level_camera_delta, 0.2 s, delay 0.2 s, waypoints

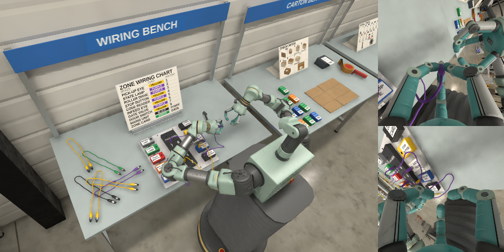R 368 1154 994, -41 86 -30, 85 25 -46, 29, tips 0 -23 133, 19 12 132, -19 11 132. L 300 1152 952, 68 54 50, 37 -84 40, 9, tips 0 13 146, 10 -6 147, -10 -6 146. Base. Camera 1332, 7 77 63, 100 -9 0

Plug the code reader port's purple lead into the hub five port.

R529444522534501451500t500500500i500499500m500500500 L403499466431447496491t500484492i480513485m519511487 B500499500
